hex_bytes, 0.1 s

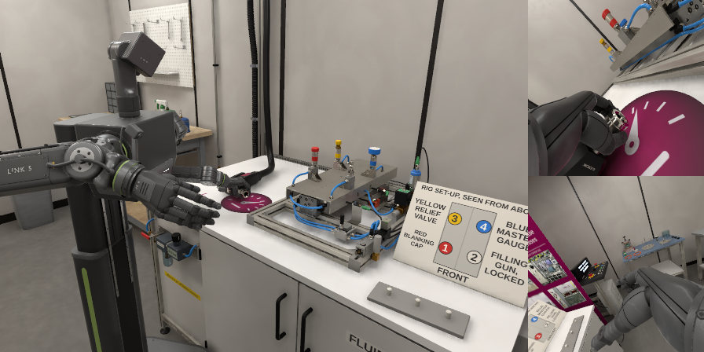R -105 246 585, 79 42 43, 48 0 -88, 81, tips 13 -10 103, 18 89 104, 3 90 105, -11 90 102, -24 88 86. L -85 615 1495, 37 90 22, -79 43 -43, 14, tips 14 -26 103, 21 -53 104, 6 -53 104, -9 -36 47, -18 -35 43. Base. Camera 650, 0 33 94, 100 0 0

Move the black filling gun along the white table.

80080080080080080000080080080080080080080080080080080080080080080080080B817800800800FEA7E78C489080A79B82C813789852800800800800800800800800800
